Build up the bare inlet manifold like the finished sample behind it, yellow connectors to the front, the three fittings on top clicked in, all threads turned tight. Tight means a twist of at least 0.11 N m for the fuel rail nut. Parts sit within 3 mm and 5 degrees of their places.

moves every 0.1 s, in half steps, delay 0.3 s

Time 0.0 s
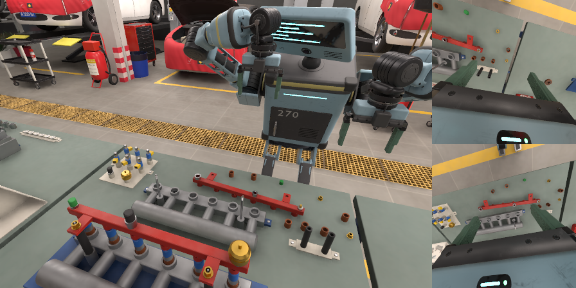C533 R535568431500600500595500469110e482535483 L606587385501600500595499468110e678547406

hold
R501494502e497506493 L500492500e500508494
R501478502498500501500e494512479 L501476502498500501500e497516488
R501458502e495504476 L501458502e494508490
R501446504498500501500e502492478 L501444504498500501500e489496494
R501440504498500501500e506484483 L500440504498500501500e487486499
R501446504e508478488 L501446502e487478505
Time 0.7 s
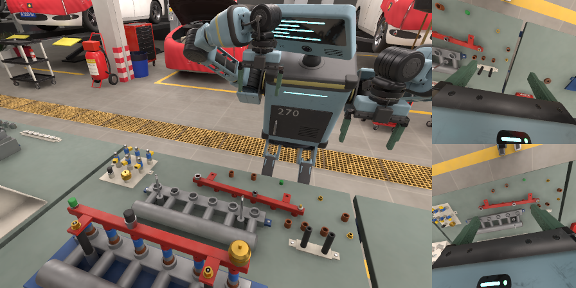C533 R535564431500600499595500469110e481536481 L606583386500600499595499468110e678549405

R501454502e510474498 L500454500e490470513
R500458500500500500500e512474502 L500458500e491470514
R499466498e513476506 L500468500e491476514
R499478496502500499500e513476510 L499480498e489486515
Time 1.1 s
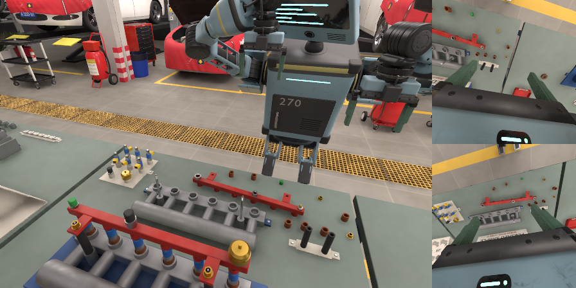C533 R535551433500600498595500469110e483532478 L606570386500600498595500469110e675546405

R497490493504500499500e512476515 L498492494502500499500e488490518
R496506491 L498510494504500499500e488504509
hold
L499508498
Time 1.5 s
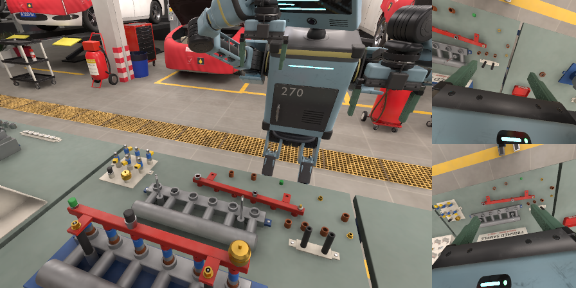C533 R535544432500600499595499469110e485527479 L606563386500600498595500468110e673540408

hold
hold
B500499500
B503496500
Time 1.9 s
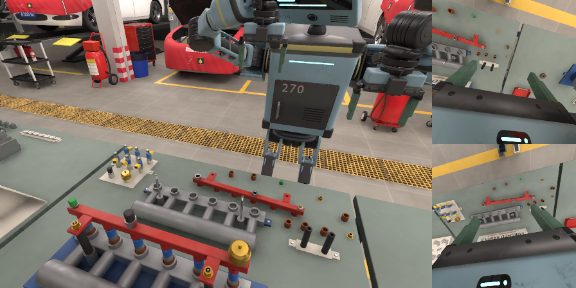C533 R535546431501600500595499469110e486526480 L606566385501600500595499469110e672541409

B507491500
B511485500
B514480500
B518475500
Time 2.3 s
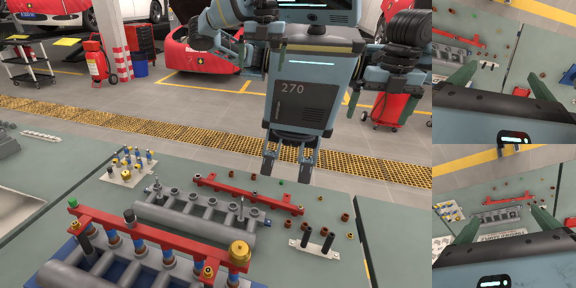C533 R534546431500600500595500469110e485526480 L605565385500600500595500469110e671541409

B521471500
B523468500
B525466500
B526465500
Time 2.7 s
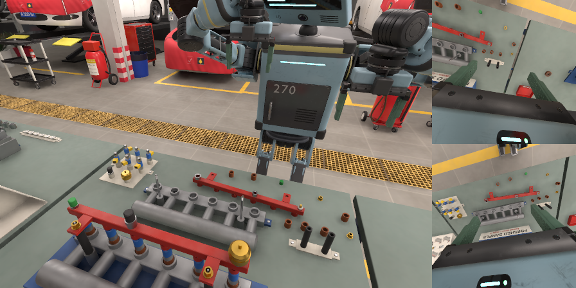C533 R523546428500600500595500469110e476526477 L594565382500600500595500469110e662541406

B526464500
R500500500 B526464500
B525464501
B524466501
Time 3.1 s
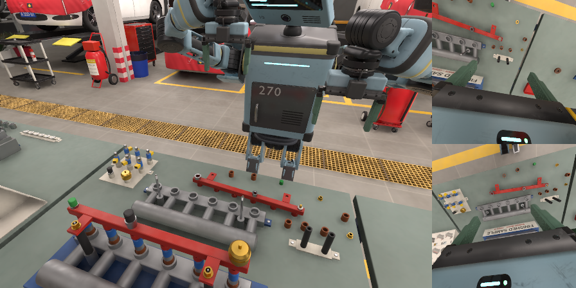C533 R505546422501600500595500469110e459525471 L576565376501600500595499469110e645541401

B522469500
B520473500
B517477500
B514481500
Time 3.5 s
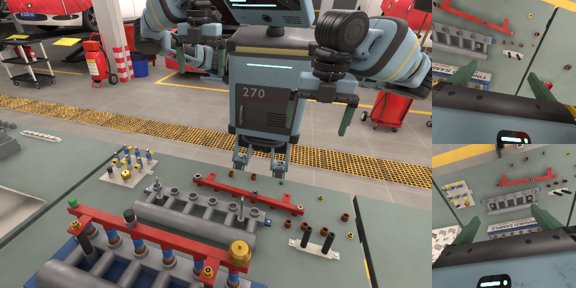C533 R487546416501600500595499469110e441526466 L558565371501600500595499469110e627541396

B510486500
B506492500
hold
R505498502501500502500
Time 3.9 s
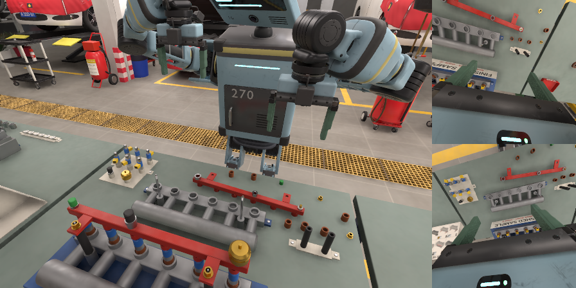C533 R476546412501600500595499469110e428526462 L547565367501600500595499469110e614541391

hold
hold
hold
hold
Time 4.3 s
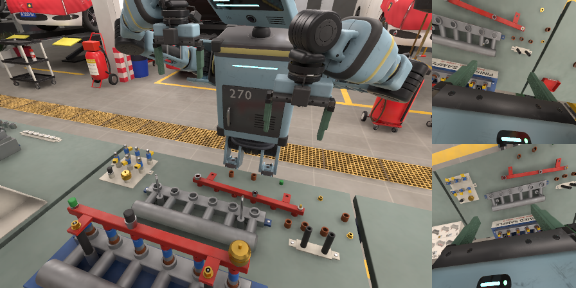C533 R475546412500600500595500469110e426525461 L546565366500600500595499469110e612541391

hold
hold
R505506502500500500460 L506502498500498500460
R509518505500500500460e497494508 L512510493500494500460e517494504
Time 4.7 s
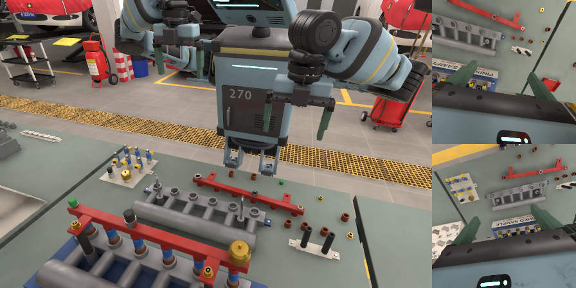C533 R474546412500600500595500469110e426525461 L546565366501600500595499469110e612541391

R519554510500500500460e488490520 L527536487500490500460e537488507
R530588516500500500460e486490525 L540562482500486500460e555488513
R541614522500500500473e488504513 L556594473500478500469e565512511
R550618528e492520497 L567610467501474502500e566536510
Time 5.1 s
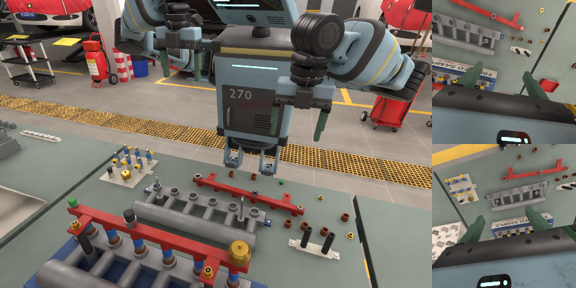C533 R476549413500600500595500469080e426525461 L547567365501600500596499471080e613541391

R557626529e497536477 L574628464501470502500
R562624531500502500500e507548463 L574624464500466500500
R563624535e515556455 L575624466500468500500
R564622537e525552454 L571620468498472501500e543562515
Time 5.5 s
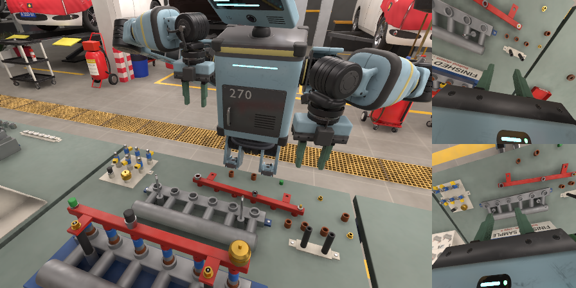C533 R485574418500600500595500469046e423526464 L560588360500600500599500488042e626543393

R564624537 L560626472500476500500e530562512
R563624535 L547624477500480500500
R560624532 L532608483498488501500
R555622530497500499500 L518590491498494501500
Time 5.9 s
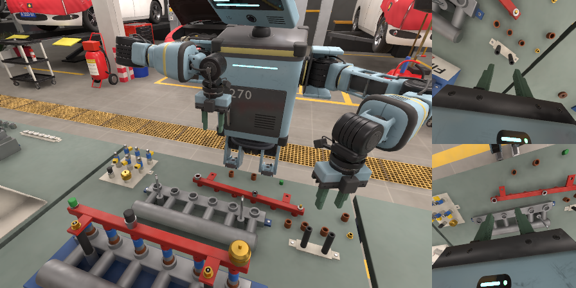C533 R499601426499600500595501468046e427537455 L575615352500600500599500511042e637556396

R544624525e545572463 L509564496499496498500
R533622519e541574473 L503540501
R521608511e530570484 L500516500
R514592507e520562492 L498506501
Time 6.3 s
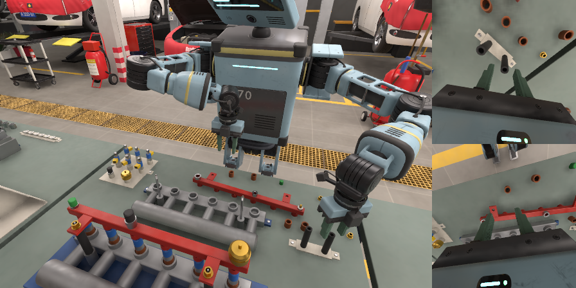C533 R512627433500600500595500468046e436551443 L582638349500600500598500519042e640566397

R506564504e512544497
R501538502e506526500
R499518498
R499506498
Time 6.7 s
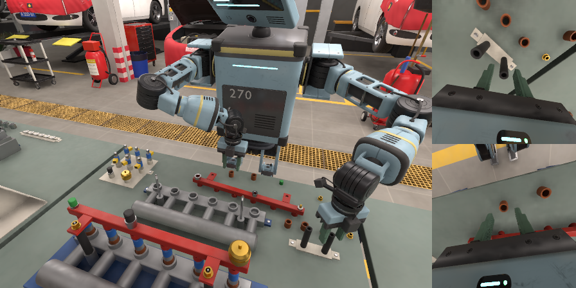C533 R516650436500600500595500468046e444566439 L581641349501600500598500520042e639569397

hold
hold
hold
hold
hold
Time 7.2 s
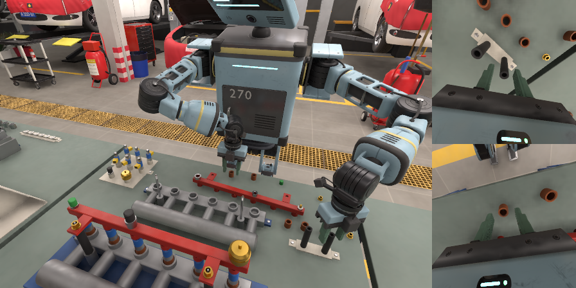C533 R516653436500600500595500468046e444569439 L581641349500600500598500520042e639568397

R501506504
R503510507 L501502502
R502512506 L501502502501500502500
R501508502500502500460 L502500499501500502460
R500504500500502500460 L502500499500500500460
R500502500500500500460 L500500500500500500462
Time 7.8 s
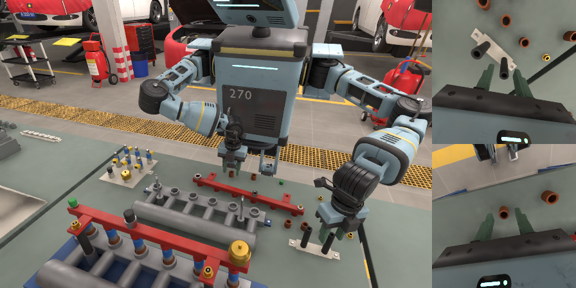C533 R517654437500600500595500468046e445570439 L581641349500600500598500520042e639569397

R500500500500500500471
hold
hold
R500496500 L500498500
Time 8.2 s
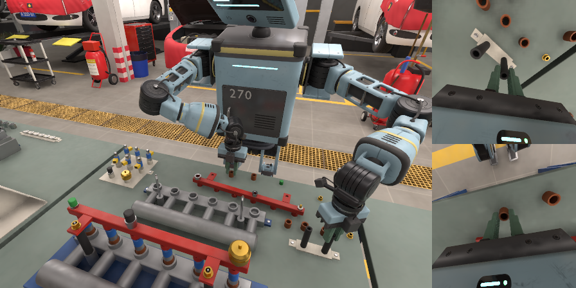C533 R517655437500600500595500468021e445571439 L582641349500600500598500520016e639569397

R497482499 L500482500
R492464497 L498462501
R475448491 L488428503500502500500
R453438484 L475402508500504500500
R424444472e433442542 L443392518500508500500
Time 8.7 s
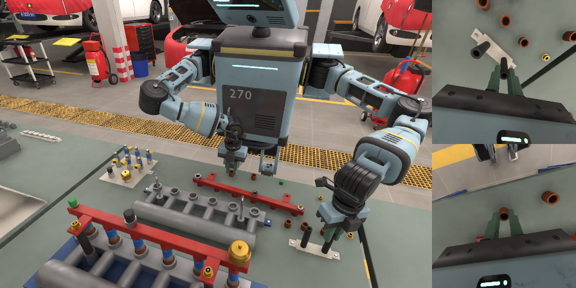C533 R517654437500600500595500468021e444570439 L582640349500600500598500520016e639568397

R399458462 L411398531500512500500
R386474457 L384410539500518500500
R381488455 L373426544502522499500e413462470
R383496454 L368444546502524499500e401466473
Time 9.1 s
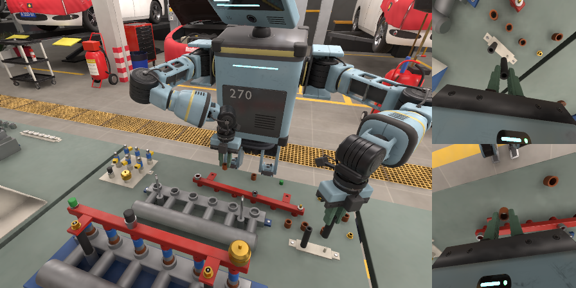C533 R507642433500600499595500468021e435560444 L576621351499600500599501517016e638561396

R383498454 L370458547500526500500
R383498454 L374474546500522500500
R383498454e470492549 L381486541500518500500
R386500457e478494537 L406498533500514500500
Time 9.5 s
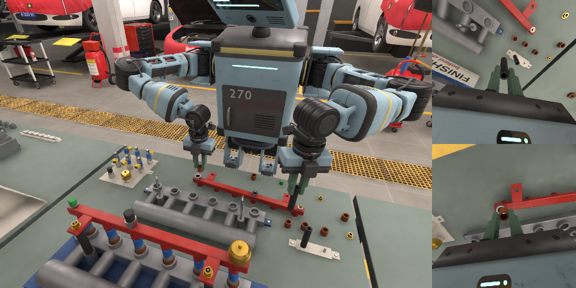C533 R482638423500600500595500468021e419556459 L549605360500600500600500501016e620553390

R396500459500500500500e483498528 L436504523499510503500
R422504471 L470514510
R449502479 L490516502
R474510489 L500512500500500500500
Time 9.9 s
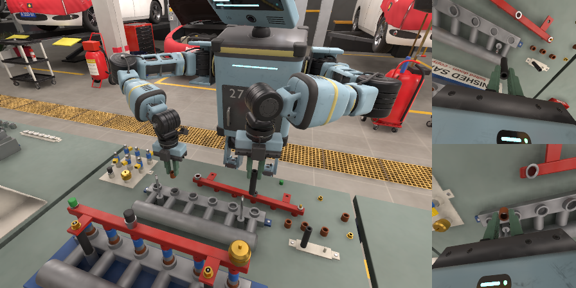C533 R456638414500600499595500468021e411554470 L525601369501600500599499487016e599551389

R491516495
R499512498
L500500500
hold
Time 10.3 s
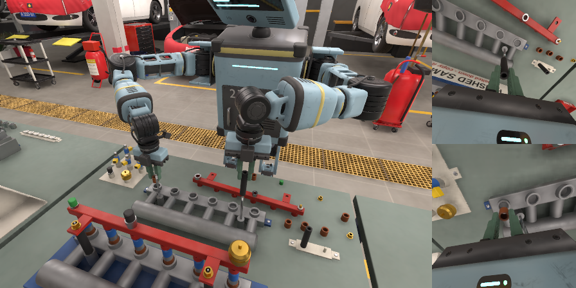C533 R444640409500600500595500467021e410556473 L521604371500600500599500485016e595552389

hold
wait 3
R501506504 L502504506499500498500
R505514507 L504508509
R502520506 L503516507501500497500
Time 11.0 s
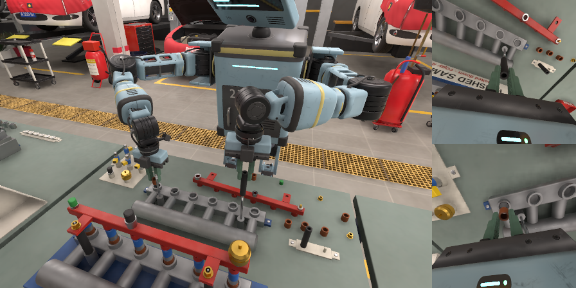C533 R444641409500600500595500468021e410557472 L521604371500600500599500485016e595552389

R501524502 L501524502
R500528500 L500536500
R500528500 L500546500
R500516500 L500562500
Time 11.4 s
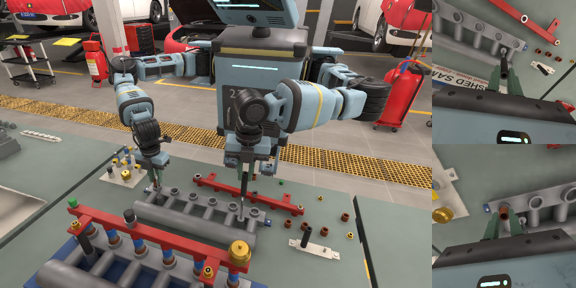C533 R444644410500600500595500467021e410558472 L521606372501600500599499485016e596553389

L500570500
L500574500
R500504500 L500568500
L500558500
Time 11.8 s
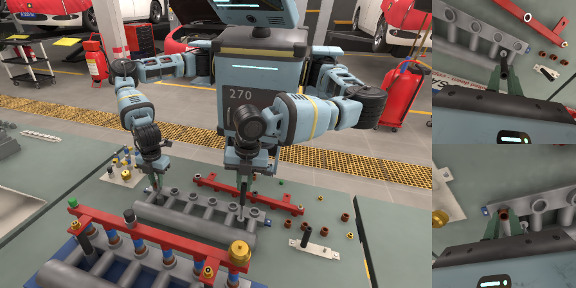C533 R444648410500600500595500468021e410560471 L521618372501600500599499485016e595558389

L500542500
L500522500
L501506502
hold
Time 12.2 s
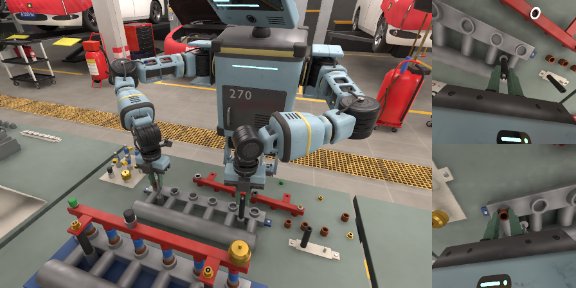C533 R444648410500600500595500468021e411560471 L521631372501600500599499485016e594566389

hold
R500504500500500500513 L501502502500500500514
hold
hold
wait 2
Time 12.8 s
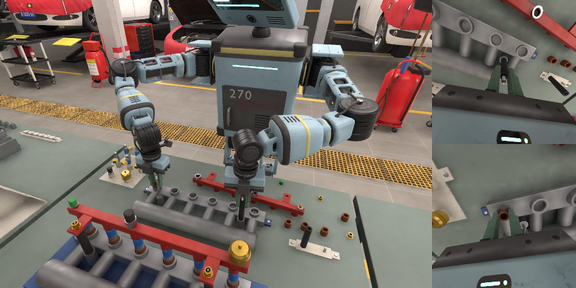C533 R444648410500600500595500468021e411560471 L521633372501600500599499485016e594567389

hold
R502494499 L501490497
R502480499 L501474497
R492466507500508500500 L502454499
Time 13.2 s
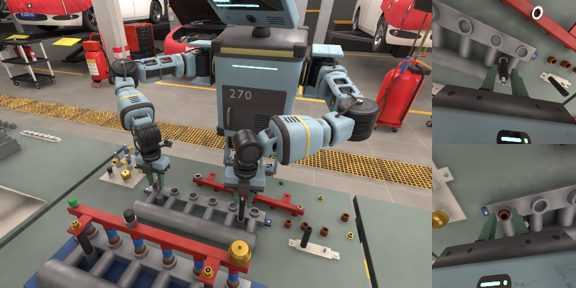C533 R444649410500600500595500467034e410560471 L521633372501600500599499485030e594567389

R481460523500522500503e485476532 L503438501
R462462545500542500500e475476555 L517438500500500500516
R439468569500562500500e466484587 L543448496
R425476588500576500500e462494612 L577468493
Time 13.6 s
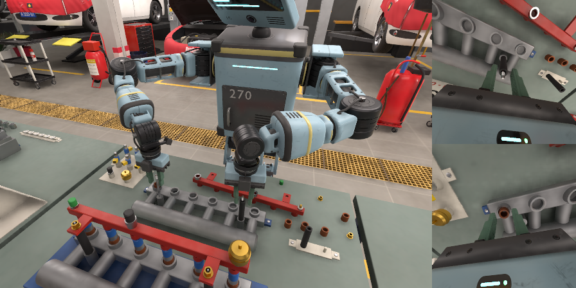C533 R444645410500600500594500466034e410559473 L521627372501600500599499485030e595565389

R418478597500582500500 L605480489
R416484602502584499500 L624502487
R416490602500584500500 L630520487501500502500
R415494600500584500500 L630540487e616510532
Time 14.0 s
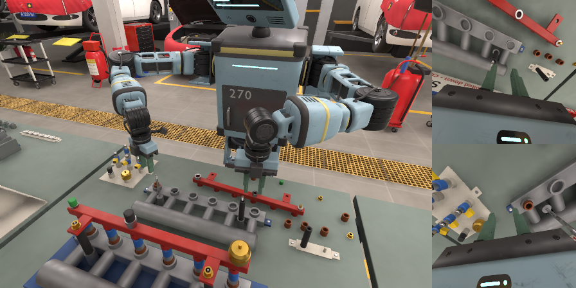C533 R432637424500600499571500430037e403555490 L530616371501600499599499485031e605558388

R413500601502584499500 L630558487
R417504595500582500500 L626576487
R425512588500578500500 L620594489
R443516568500562500500 L600600491
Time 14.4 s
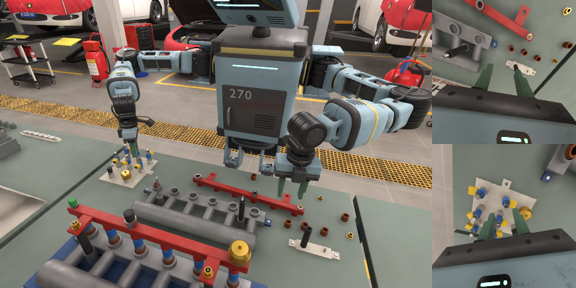C533 R414635446500600500516500401037e400558519 L558620368500600500599500485046e630560393

R465520542500540500500 L568594492
R481522518500520500500 L537578496
R491524506 L514552499
R498520501 L502528499
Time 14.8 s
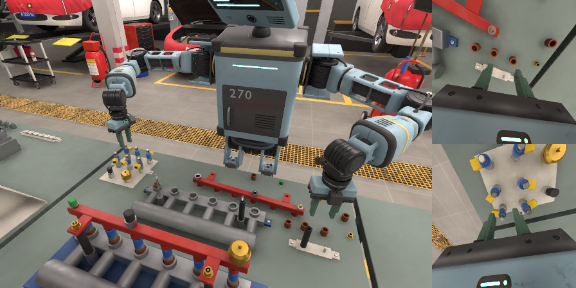C533 R398637464500600500461500408037e405562539 L583639366500600500599500485046e648567402

hold
L500502500
L500500500
hold
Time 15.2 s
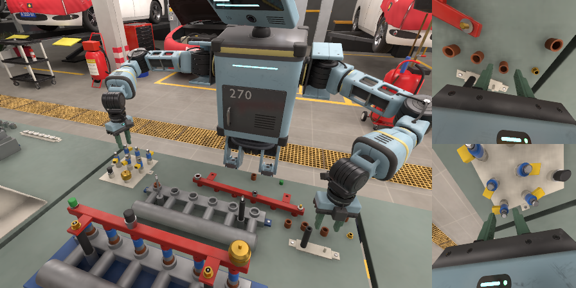C533 R396641467500600500453500412037e405562540 L588651365500600500599500485046e649571404

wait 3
R499504498 L500506500
R499508498502500499500 L499514498
R500510500 L500514500
R500508500500500500463 L500510500500500500460
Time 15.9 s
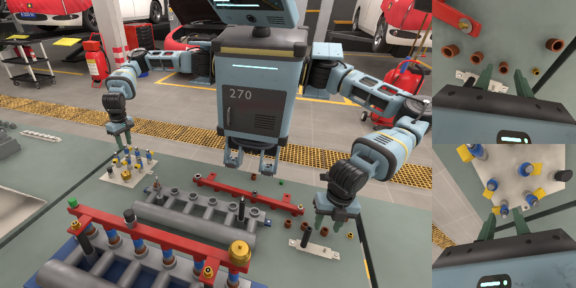C533 R396641467500600500453500412037e405562540 L588651365500600500599500485046e649571403

L500506500500500500460
L500502500500500500460
hold
hold
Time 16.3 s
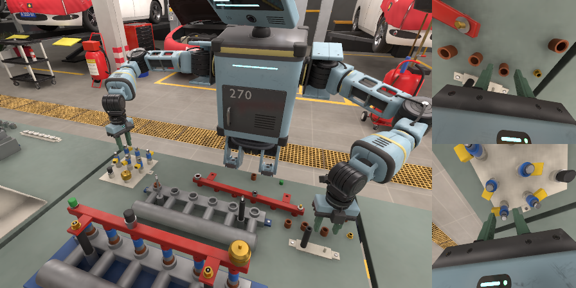C533 R396643467500600500453500412036e405562539 L588654365500600500599500485041e649572403

hold
R500496500 L500498500
R500482500 L498482501
R501462497e504506511 L490464502e503480497
R507438491 L466446507500502500500e491474488
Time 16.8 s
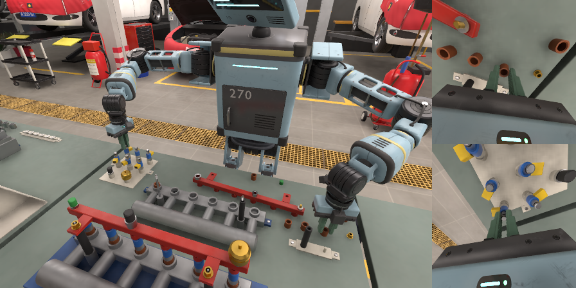C533 R396643467500600500453500412011e405562539 L588654365500600500599500485020e649573403

R518422480500498500500 L438438516
R537422457500494500500 L404442523500506500500
R555436433502490499500 L379458531500508500500
R569452414502488499500 L365476534500510500500
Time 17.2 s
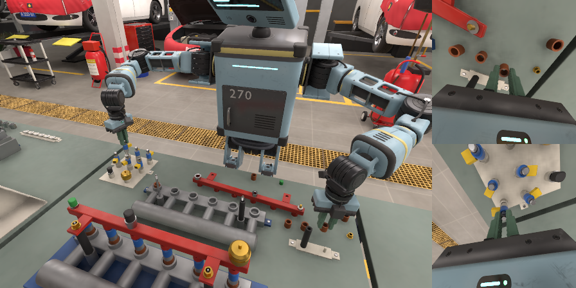C533 R396636466500600500453500412011e405563540 L585647366500600500599500484020e648569402

R578466404500484500500 L363488535501512502500e390502462
R581482401500480500500 L363496535501512502500e384504468
R581492401500478500500e495466379 L365498534500510500500e379506477
R581500401500480500500e505468377 L368502535500510500500e376510487
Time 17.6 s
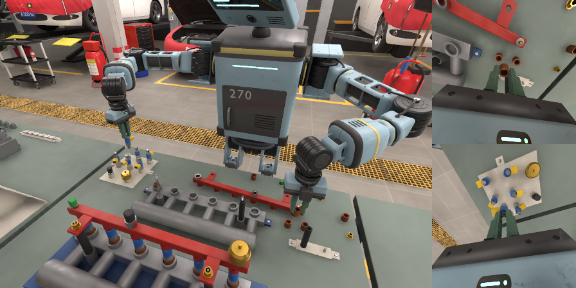C533 R407621453500600501459500409011e402559529 L560637372500600500598500479020e632568394

R581498401498482501500e515474380 L375498532499508503500
R579506406499484498500e525482383 L401500526501506502500
R575512412499486498500 L432506518500504500500
R558522430498490501500 L464510508
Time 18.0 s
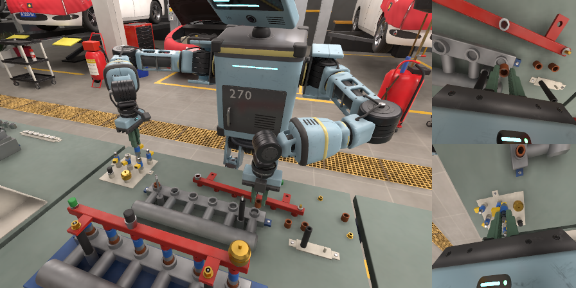C533 R425619431500600501473501404011e401552503 L531637379501600500596500471020e606569389

R541536452498494501500 L488518503
R520538475
R507530491 L500504500
R500516500
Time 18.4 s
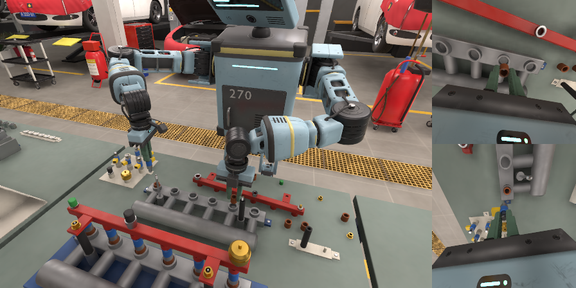C533 R440622413500600501483501401011e407550480 L515638384500600500595500468020e591571390

R499506503
hold
R500500500
hold
